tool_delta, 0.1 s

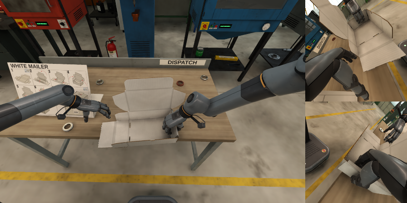R 110 629 331, 15 99 3, -98 15 -9, 19, tips 17 32 122, 25 66 124, 6 67 124, -14 65 120. L -300 613 400, 0 100 -1, -96 0 -30, 96, tips 17 13 122, 29 -106 123, 6 -107 124, -18 -107 121. Base. Head 0 50. Camera 1465, 0 77 64, 100 0 0

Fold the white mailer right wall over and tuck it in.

R500501501500500500484t501511498i500494499m500498500r500498499 L501500500t500500500i500500500m500500501r500501500 B500500500
